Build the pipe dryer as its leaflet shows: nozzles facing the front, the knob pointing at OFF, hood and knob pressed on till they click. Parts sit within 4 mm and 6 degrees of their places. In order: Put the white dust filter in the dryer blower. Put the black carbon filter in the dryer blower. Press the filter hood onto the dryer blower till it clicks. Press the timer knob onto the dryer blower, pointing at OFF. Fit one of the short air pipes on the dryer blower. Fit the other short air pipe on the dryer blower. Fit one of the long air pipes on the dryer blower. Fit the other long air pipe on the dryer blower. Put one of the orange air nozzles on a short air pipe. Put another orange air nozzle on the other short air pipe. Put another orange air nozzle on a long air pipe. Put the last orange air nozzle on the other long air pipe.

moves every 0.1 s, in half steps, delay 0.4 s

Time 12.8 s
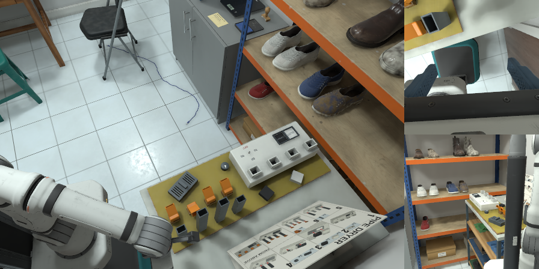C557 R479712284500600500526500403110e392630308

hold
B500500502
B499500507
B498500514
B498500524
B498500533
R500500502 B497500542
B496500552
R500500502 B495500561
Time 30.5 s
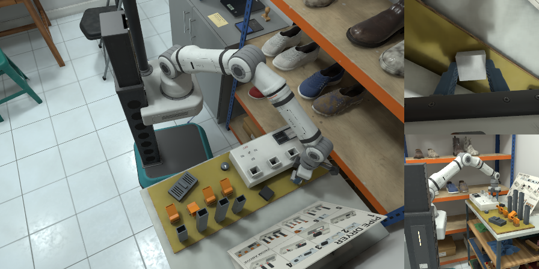C557 R603755364501600500458500409043e541656420

R500410518500508500500
R497416538500516500500
R497438560500526500500
R494466576500532500500
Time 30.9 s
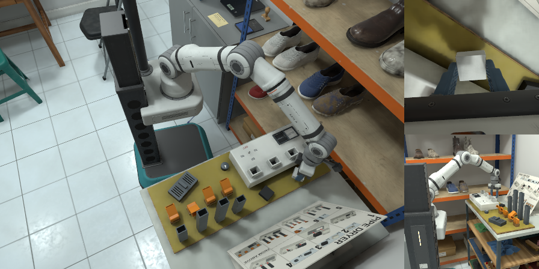C557 R603744365501600500458500409043e538650422

R496486586502536500500
R494494588502536500500
R494500586502536500500
R494502586500536500500
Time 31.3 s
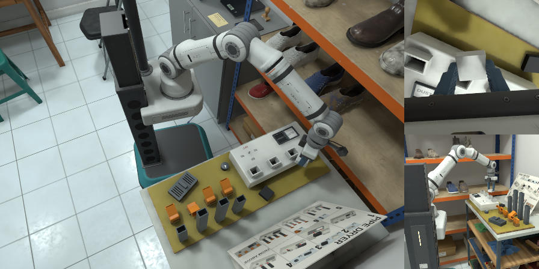C557 R602731375501600499445500417043e535642429

R496506582500534500500
R497512572502530500500
R497518554502524500500
R497524536500516500500
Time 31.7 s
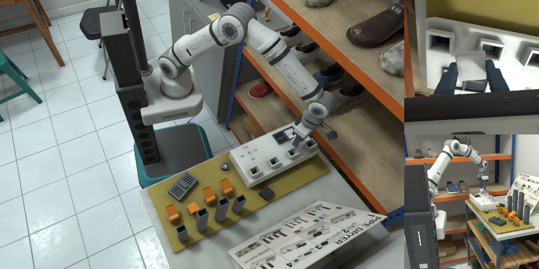C557 R601730394501600500424501435043e531633439

R498520520500508500500
R500510508
hold
hold
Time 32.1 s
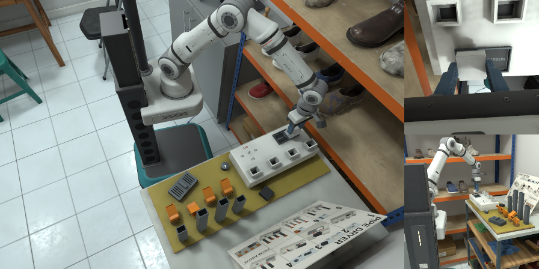C557 R600733408501600500412501452043e530628447

hold
R500508500
R502516500
R502518500
R500516500
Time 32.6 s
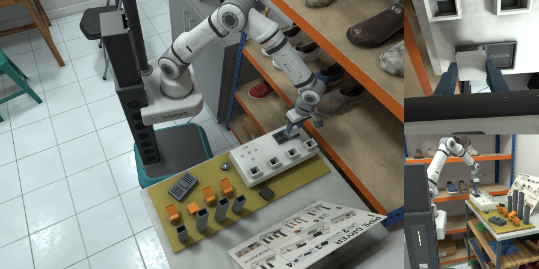C557 R600735409501600500411501454043e530628447

R500514500
R500512500
R500508500
hold
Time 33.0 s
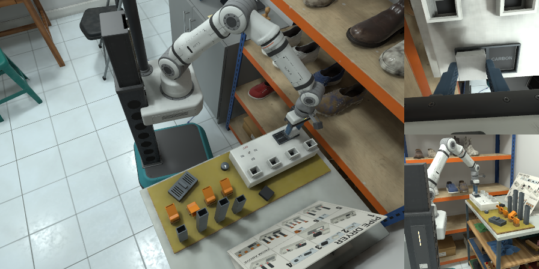C557 R600739409501600500411501454043e532630447

hold
R500502500500500500512
hold
hold
hold
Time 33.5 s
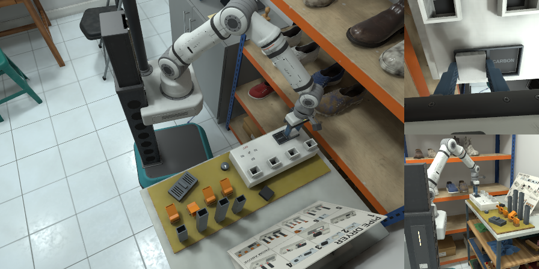C557 R600740409501600500411501454043e532630446

hold
hold
hold
hold
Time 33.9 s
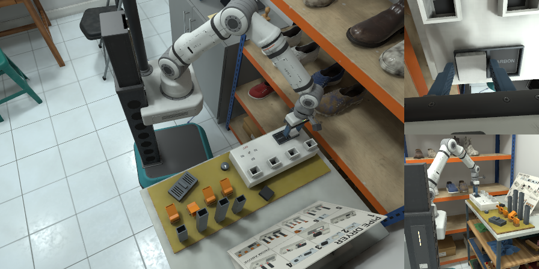C557 R600741409501600500411501454055e532630446

R498478498500500500507
R496456492
R483454466500496500500
R469466437500490502500
R460480417500488500500
R456492411500488500500
R454498407500486500500
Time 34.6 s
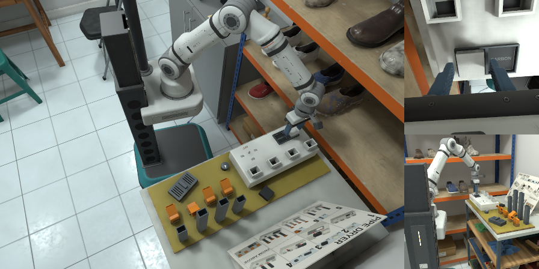C557 R600736409501600500411501454059e530629447

R454504405500486500500
R454506407500486500500
R454506407498486502500
R454508407498486502500
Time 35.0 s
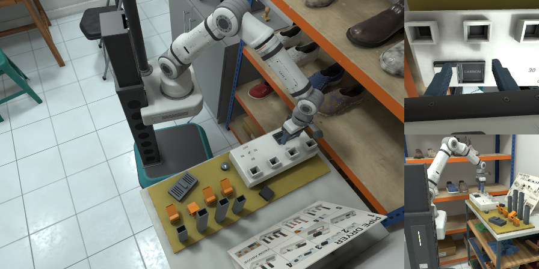C557 R591731390501600500416501445062e525629438

R454512409500488500500
R458526413500488500500
R462542421498488500500
R469554439498492500500
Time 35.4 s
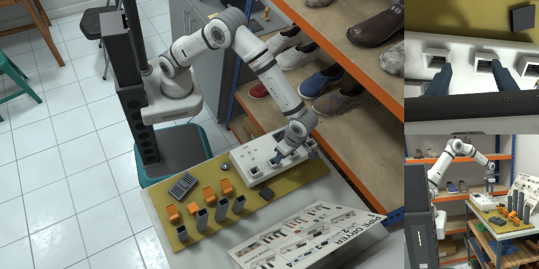C557 R582732372501600500422500438062e523632430

R479556460498494500500
R488550480
R496538492
R500520498
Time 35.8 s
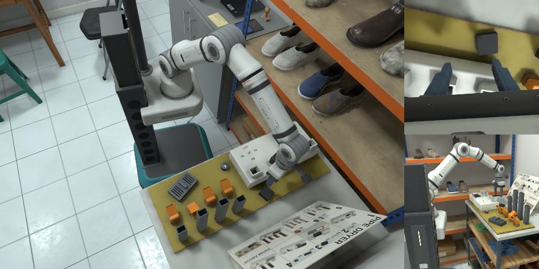C557 R573738353500600500428500430062e521639419

hold
hold
hold
R498516502
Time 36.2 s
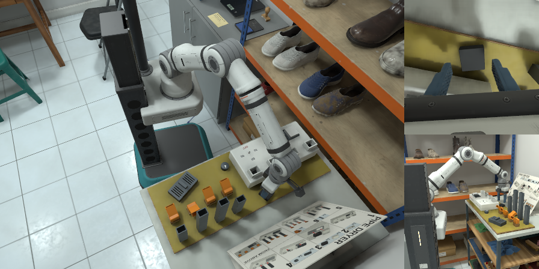C557 R570748347500600500430500428062e522645413

R496530502
R496532500
R498522500
R498512500
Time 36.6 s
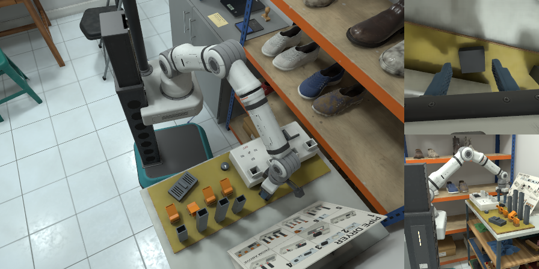C557 R570749347500600499430500428062e523645413

R500504500
hold
hold
R500500500500498500460
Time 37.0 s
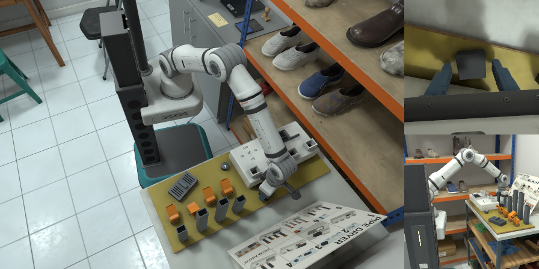C557 R569755347500600499430500428062e523648412

R500500500500498500460
R500500500500500500460
R500498500500500500460
R500500500500500500460
R500500500500500500490
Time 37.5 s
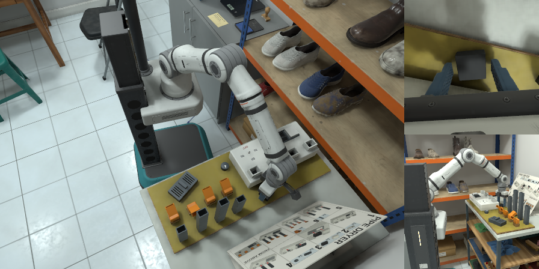C557 R569756347500600499431500428055e523648411

R500488500500500500490
R500466500500500500490
R502440504500498500500
R502422508500496500500
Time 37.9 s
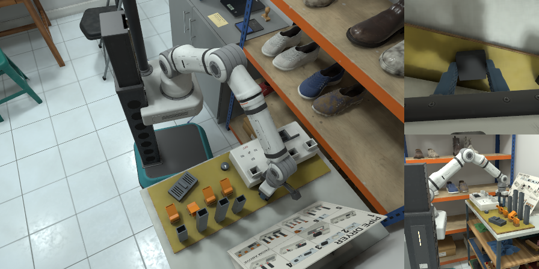C557 R569756347500600499431500428043e524648411

R508414522500486500500
R515416542502472500500
R521434564502460500500
R526462581500450500500
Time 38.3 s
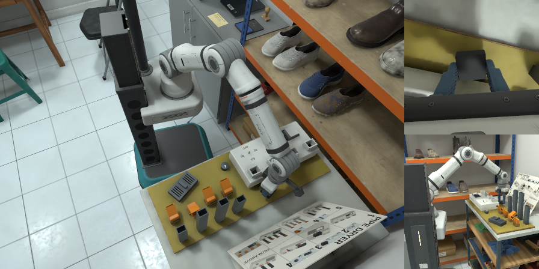C557 R569744348501600499432500427043e521642415

R530482589500444500500
R532490591500440500500
R530494593500440500500
R530496593500442500500
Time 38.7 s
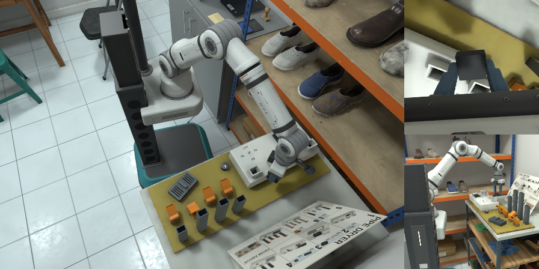C557 R574730361501600499455500411043e519633426

R530498591500442500500
R530500591502442502500
R528506585502446500500
R524514575500454500500
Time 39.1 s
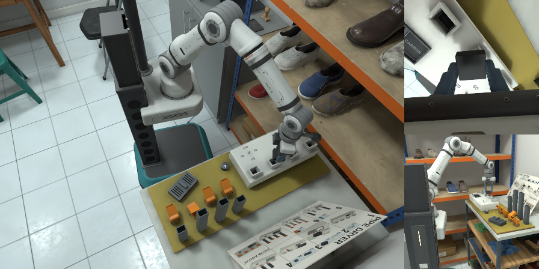C557 R580729381501600499499499400043e520627437

R517522554500466500500
R509528530500480500500
R504526510
R500512502
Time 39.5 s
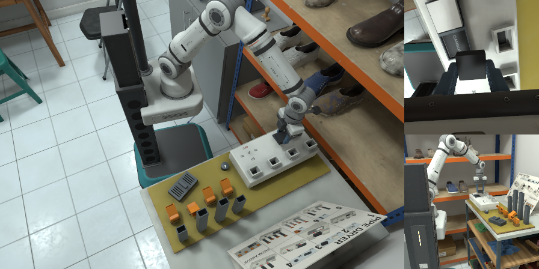C557 R586730399500600499538499408043e521624445

hold
hold
hold
hold
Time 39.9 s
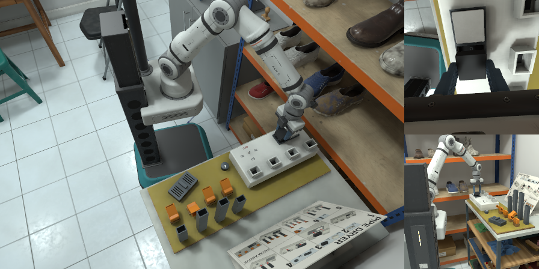C557 R588735403500600499546499411043e523625446

R502504500502500500500
R504510500
R504512498
R502512500
R500512500
